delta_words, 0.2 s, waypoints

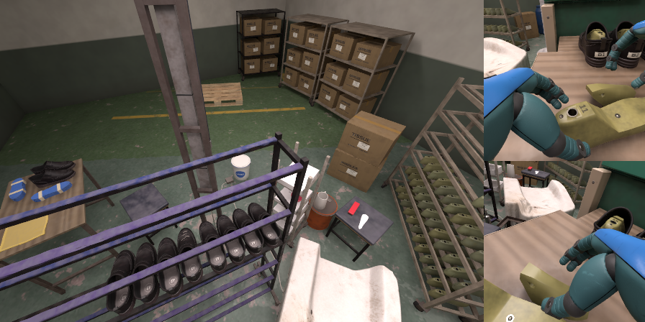R -123 1269 -665, -19 88 42, 91 0 42, 57, tips 15 12 124, 21 84 126, 4 84 125. L -236 1275 -555, 25 79 -56, -92 0 -40, 66, tips 15 -5 125, 21 -86 125, 4 -87 125. Base. Camera 1352, -2 68 73, 100 2 0

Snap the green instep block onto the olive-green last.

R right 4 down 14 away 9 tipaway 0 close 3t500500500i500498500m500499500 L right 7 down 22 near 14 tipaway 0 close 5t500497500i500502500m500502500
